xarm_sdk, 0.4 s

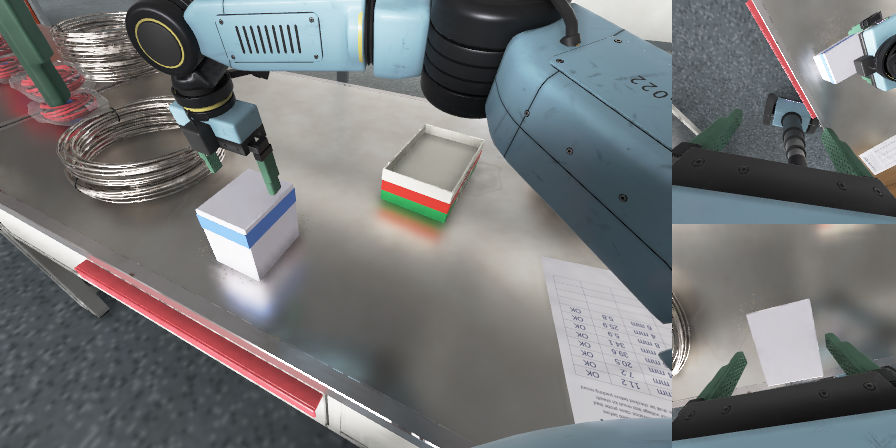R 526 -7 170, 12 -13 -98, -73 -69 0, 110. L 384 163 369, 0 0 -100, 0 -100 0, 110. Camera 99 -25 456, 68 -22 -70, -31 -95 0
right.set_servo_cartesian([525.7, -7.4, 169.8, -180.0, -10.2, -46.5])
right.set_gripper_position(848)
left.set_servo_cartesian([383.6, 163.1, 368.6, 180.0, 0.0, 0.1])
left.set_gripper_position(850)

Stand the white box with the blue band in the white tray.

right.set_servo_cartesian([524.1, -7.3, 155.4, -180.0, -10.2, -46.0])
left.set_servo_cartesian([383.5, 163.0, 368.8, 180.0, 0.0, 0.1])
